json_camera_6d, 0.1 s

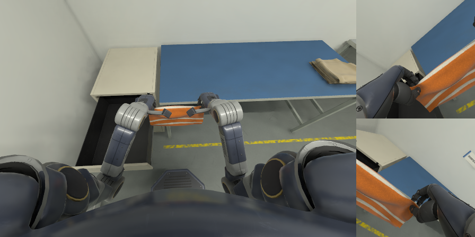R 119 -51 594, -2 34 94, -8 -94 34, 2, tips 21 44 122, 27 62 126, 4 60 126, -13 53 121, -27 55 109. L -125 -40 586, 0 34 94, 1 94 -34, 3, tips 18 -44 121, 23 -62 126, 5 -62 126, -13 -55 122, -28 -56 110. Base. Head -3 60. Camera 904, 0 -49 -87
{"right": {"position": [0.119, -0.051, 0.594], "rotation": [-0.996, 0.072, -0.043, -0.082, -0.938, 0.336], "gripper": 0.002, "thumb": [0.021, 0.044, 0.122], "index": [0.027, 0.062, 0.126], "middle": [0.004, 0.060, 0.126], "ring": [-0.013, 0.053, 0.121], "little": [-0.027, 0.055, 0.109]}, "left": {"position": [-0.125, -0.040, 0.586], "rotation": [1.000, -0.010, 0.008, 0.012, 0.941, -0.339], "gripper": 0.003, "thumb": [0.018, -0.044, 0.121], "index": [0.023, -0.062, 0.126], "middle": [0.005, -0.062, 0.126], "ring": [-0.013, -0.055, 0.122], "little": [-0.028, -0.056, 0.110]}, "base": [0.000, 0.000, 0.000], "head": [-0.051, 1.051]}

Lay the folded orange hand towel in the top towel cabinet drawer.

{"right": {"position": [0.119, -0.051, 0.593], "rotation": [-0.996, 0.073, -0.042, -0.083, -0.939, 0.334], "gripper": 0.000, "thumb": [0.020, 0.071, 0.106], "index": [0.020, 0.039, 0.116], "middle": [0.005, 0.048, 0.120], "ring": [-0.013, 0.053, 0.121], "little": [-0.027, 0.055, 0.109]}, "left": {"position": [-0.125, -0.040, 0.585], "rotation": [1.000, -0.011, 0.007, 0.012, 0.941, -0.337], "gripper": 0.000, "thumb": [0.020, -0.070, 0.107], "index": [0.020, -0.039, 0.117], "middle": [0.005, -0.050, 0.120], "ring": [-0.013, -0.054, 0.122], "little": [-0.028, -0.056, 0.110]}, "base": [-0.009, 0.056, 0.000], "head": [-0.051, 1.051]}
